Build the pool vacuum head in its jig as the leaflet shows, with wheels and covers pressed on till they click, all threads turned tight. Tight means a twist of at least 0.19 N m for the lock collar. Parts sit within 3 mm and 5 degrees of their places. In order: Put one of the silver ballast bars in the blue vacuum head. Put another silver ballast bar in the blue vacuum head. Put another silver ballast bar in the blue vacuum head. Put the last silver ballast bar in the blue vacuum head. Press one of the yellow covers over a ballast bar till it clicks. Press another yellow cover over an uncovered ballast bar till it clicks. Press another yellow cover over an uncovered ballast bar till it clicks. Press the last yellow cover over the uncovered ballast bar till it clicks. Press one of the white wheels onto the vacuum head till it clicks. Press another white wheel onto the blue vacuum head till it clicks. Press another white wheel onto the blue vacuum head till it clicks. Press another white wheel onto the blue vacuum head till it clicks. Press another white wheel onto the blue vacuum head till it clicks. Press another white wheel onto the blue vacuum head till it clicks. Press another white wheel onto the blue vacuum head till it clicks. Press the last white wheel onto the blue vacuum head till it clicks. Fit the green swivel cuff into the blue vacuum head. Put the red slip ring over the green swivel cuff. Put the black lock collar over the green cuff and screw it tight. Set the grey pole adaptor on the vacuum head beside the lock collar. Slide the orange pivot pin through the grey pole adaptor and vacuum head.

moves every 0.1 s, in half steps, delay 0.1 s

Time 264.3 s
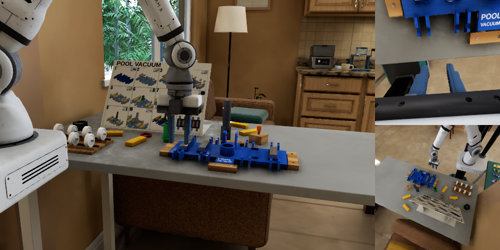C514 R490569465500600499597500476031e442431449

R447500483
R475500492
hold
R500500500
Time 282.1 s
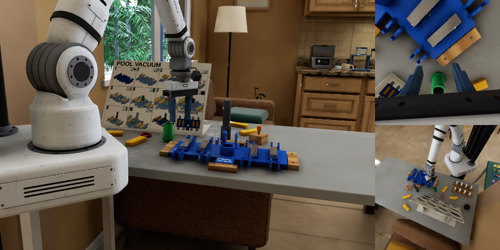C514 R492565520500600500425500434051e463432473

R410502542500462500500
R412506543500462500500
R410508542499462502500
R410512542501462503500
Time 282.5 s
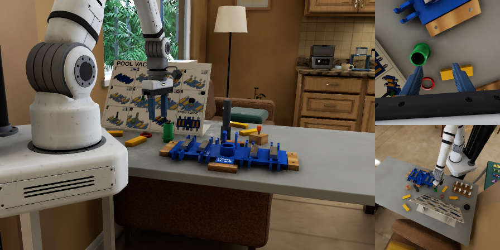C514 R470566530500600499450500414051e452432479

R413516542502462501500
R413520542502462501500
R413524542500462500500
R413526542500462500500
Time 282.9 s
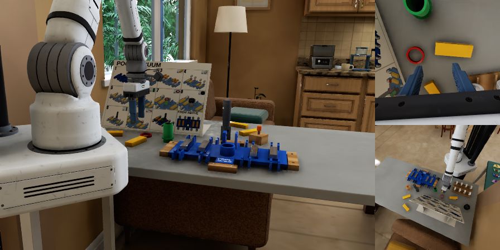C514 R451570539501600500476500403051e443435486

R413526542501462503500
R415528543501462503500
R421530539502464501500
R443528527502474501500
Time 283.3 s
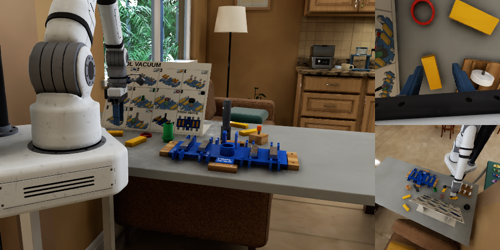C514 R435576547500600500501500400051e436440492

R469524514500486500500
R490514506
hold
hold
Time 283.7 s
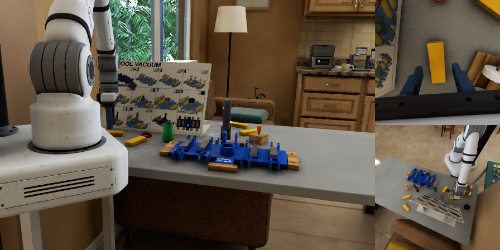C514 R429580550500600500510500401051e431444497

hold
R500510500
R501520498500500500489
R501528498
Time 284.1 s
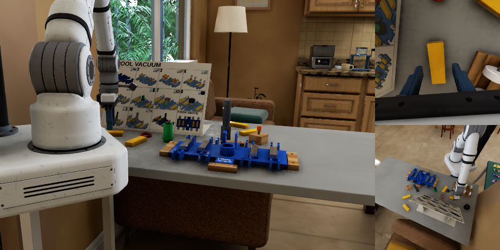C514 R429581550500600500510500400051e431445497

R502532501
R502526501
R500516500
R500506500502500501500
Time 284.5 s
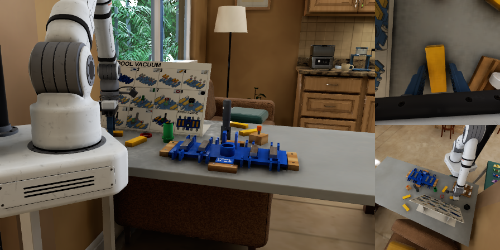C514 R430587550500600500510500400040e431449501

hold
hold
R500498500500500500477
hold
hold
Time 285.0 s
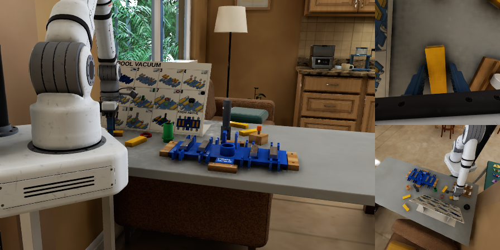C514 R430588550500600500510500400040e431449502

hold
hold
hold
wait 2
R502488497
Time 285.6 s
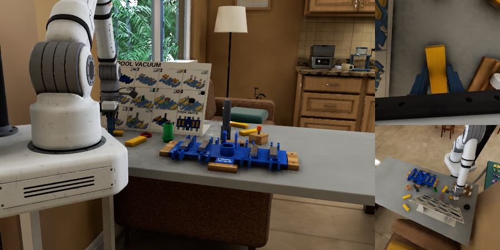C514 R429588550500600500510500400029e431449501

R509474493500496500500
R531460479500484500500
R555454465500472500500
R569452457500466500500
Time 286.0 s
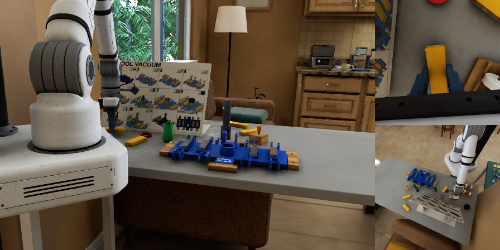C514 R434581547500600501518501402029e435442495

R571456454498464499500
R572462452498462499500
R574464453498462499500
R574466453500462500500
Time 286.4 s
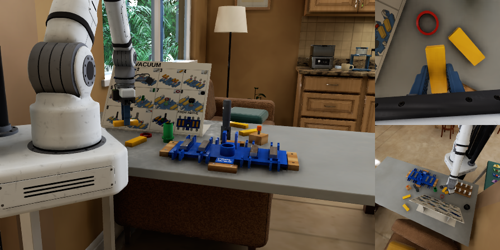C514 R447573538499600500540501409029e441436487

R572468452500462500500
R574472453499462497500
R575478451499464497500
R575486451498464499500
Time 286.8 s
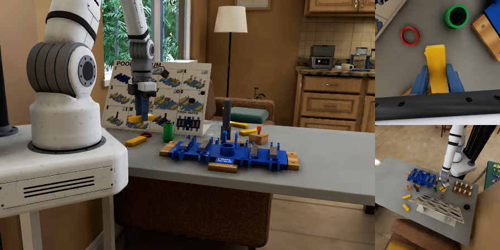C514 R465566527499600500567501426029e450430475

R578494451498462499500
R578506451498462499500
R578514451500462500500
R575522451500462500500
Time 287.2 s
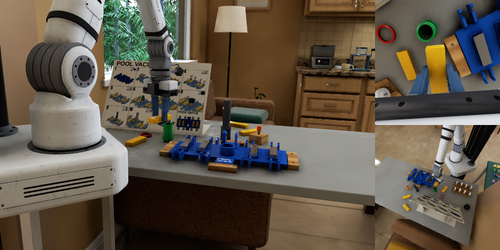C514 R481566516499600500585501447029e458430471

R574528453499464497500
R568538456499466497500
R559542463498470499500
R538538476500482500500
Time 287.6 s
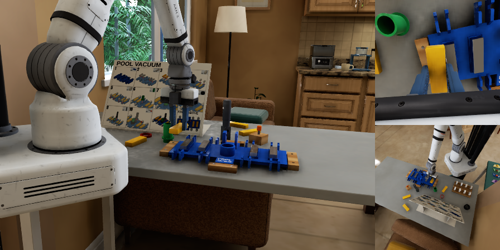C514 R495571508499600500595501468029e466432470

R515528490501492498500
hold
hold
hold
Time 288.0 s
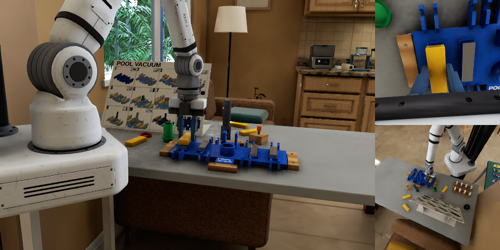C514 R500577505500600500597500476029e472435472

R500500500
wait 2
R500500500
R499500502
hold
R500500500
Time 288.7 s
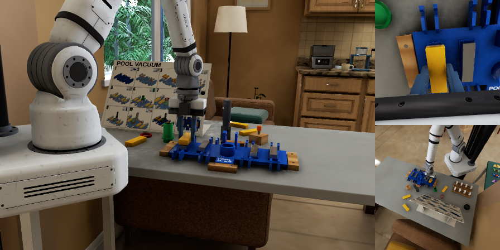C514 R500577505500600500597500476029e472436473

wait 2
R500502500
R499504502
R501506503
R500508500
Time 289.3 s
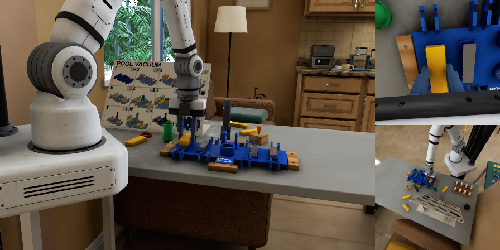C514 R500578505500600500597500476029e473436473

R500510500
R500510500
R500510500
R500510500
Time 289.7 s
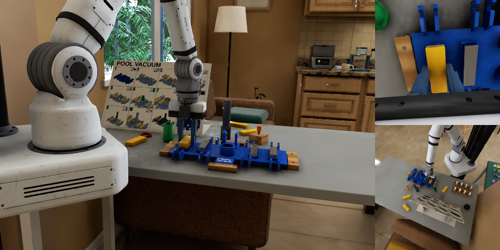C514 R500581505500600500597500476029e474438475

R500510500
R500512500
R500516500
R500520500
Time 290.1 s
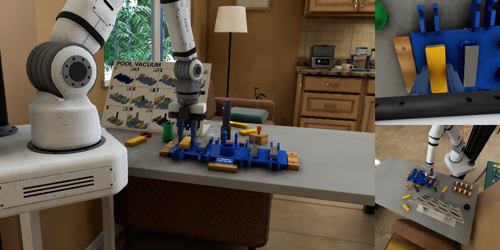C514 R500581505500600500597500476029e474438475

R500500500
hold
hold
hold
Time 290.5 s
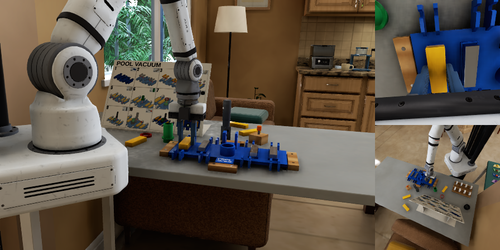C514 R500581505500600500597500476029e474438475

hold
hold
R500498500
R500496500
hold
hold
R500500500
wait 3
R500500500500500500510
hold
hold
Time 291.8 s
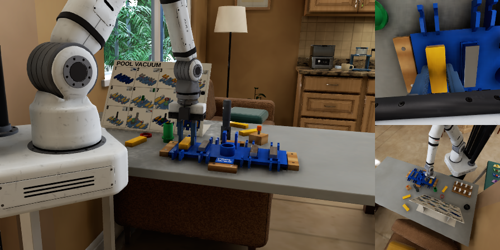C514 R500581505500600500597500476029e474438475

hold
hold
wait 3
R495476501
R484452507500502500513
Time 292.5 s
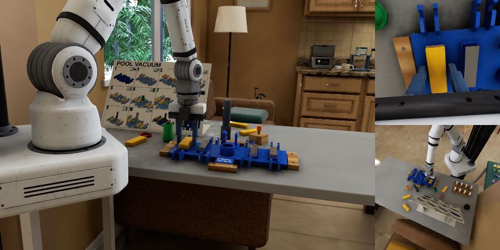C514 R500581505500600500597500476039e473437474

R456448520500508500500
R426460535500514500500
R407482547500514500500
R402502549500514500500
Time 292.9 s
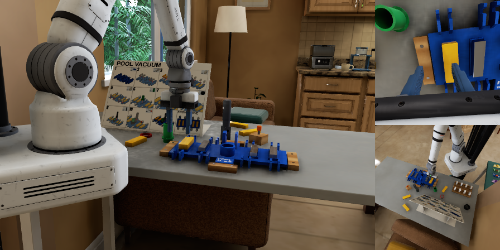C514 R491572509500600500596500471052e464432472

R402516549501516503500
R402520549501516503500
R403524547500516500500
R410526542500514500500
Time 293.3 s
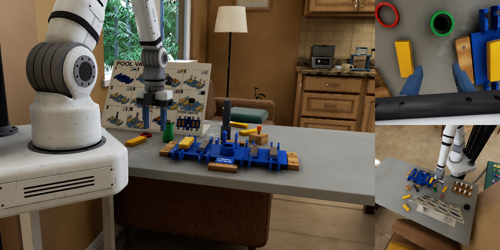C514 R470574520500600500592500460052e454433479

R438526531502510501500
R468524518
R489514507
hold
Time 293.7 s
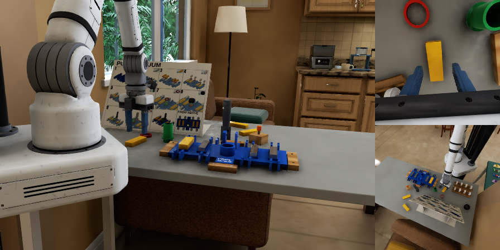C514 R457579526500600500589500454052e447436486

hold
hold
R500512500
R500524500500502500489
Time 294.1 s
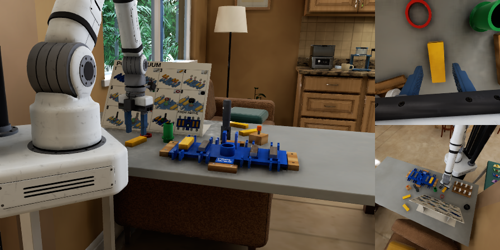C514 R456580526500600500589500454052e447437487

R500532500
R500532500500500500500
R499526497
R500516500
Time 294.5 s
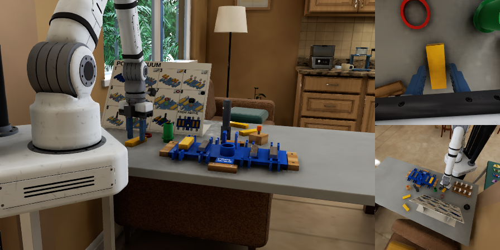C514 R456586526500600500588500453041e448441492

hold
R500502500
R500500500500500500477
hold
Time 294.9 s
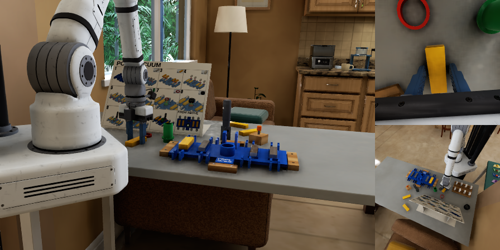C514 R456588526500600500588500453041e448442493

hold
hold
hold
hold
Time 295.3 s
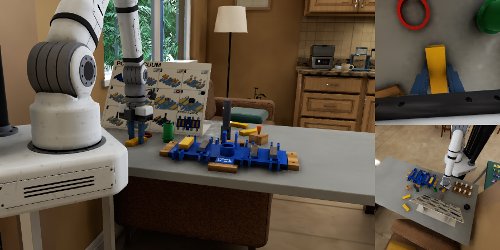C514 R456588526500600500588500453029e448442493

R501488498
R504474498
R517448491500496500500
R532428484500494500500
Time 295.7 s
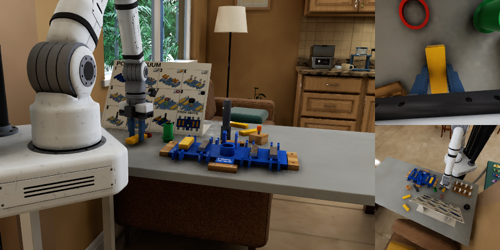C514 R458582526500600500589500454029e448438488

R547418479500492500500
R559422474500490500500
R572444468498490499500
R584468464498490499500
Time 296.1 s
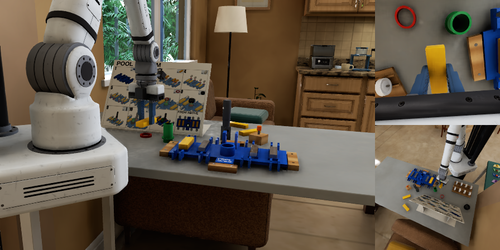C514 R470566520500600500592500460029e452429473

R591490461498490499500
R593504460500490500500
R593514460500490500500
R595520461498490499500
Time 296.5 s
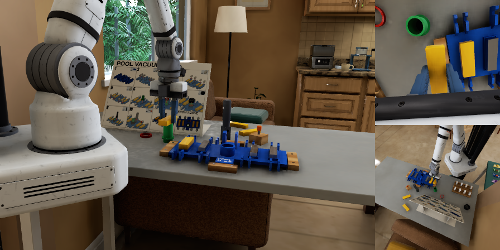C514 R487566513499600500594501466029e459429470

R593524460499490497500
R591528461499490497500
R581534464499492497500
R568538471498492499500
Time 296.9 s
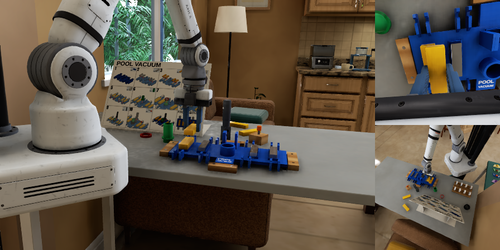C514 R506571505499600500596501473029e471433468

R541532482
R517524494
R503512499501500498500
hold
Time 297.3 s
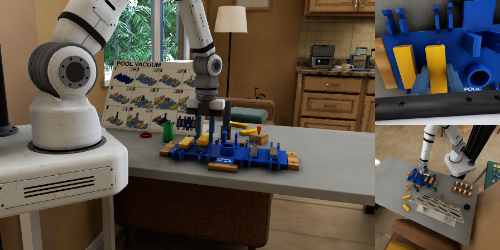C514 R514577502500600500597500476029e479438470

hold
hold
hold
R498504499
R498508499
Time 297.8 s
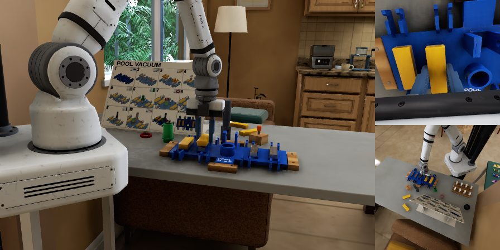C514 R514577501500600500597500476029e479438470

R499510502
R499510502
R500510500
R500510500
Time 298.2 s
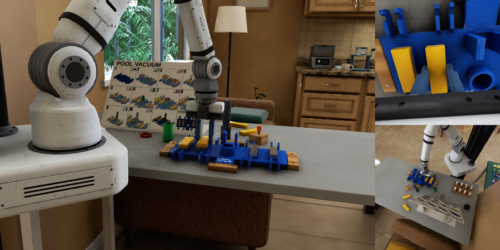C514 R514580502500600500597500476029e480439471

R500510500
R500510500
R498510499
R498512499
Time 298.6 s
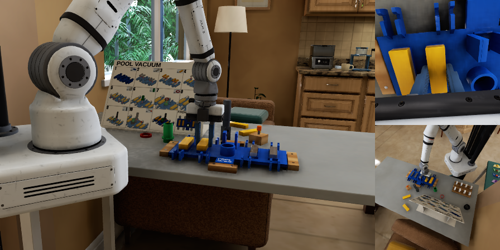C514 R514581502500600500597500476029e481440472

R498516499
R498522499
R502500501
R500500500
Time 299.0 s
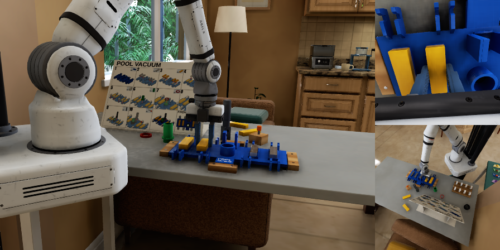C514 R514581502500600500597500476029e482440472

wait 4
R500498500
R500496500
hold
hold
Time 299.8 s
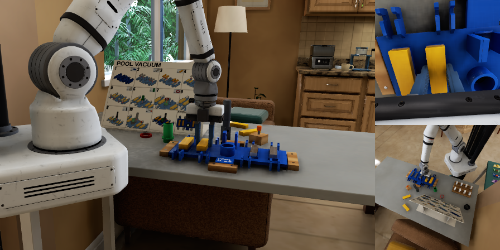C514 R514581502500600500597500476029e481440472

R500500500
hold
hold
hold
R500500500500500500510
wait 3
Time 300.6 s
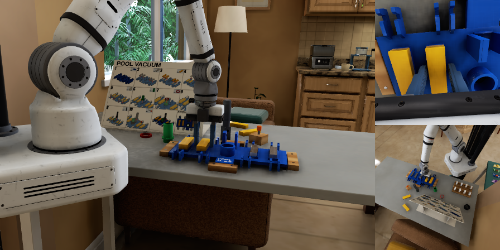C514 R514581502500600500597500476039e481440472

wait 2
R503474499500502500500
R510446499500504500513
R532426505500512500500
R556426512500520500500
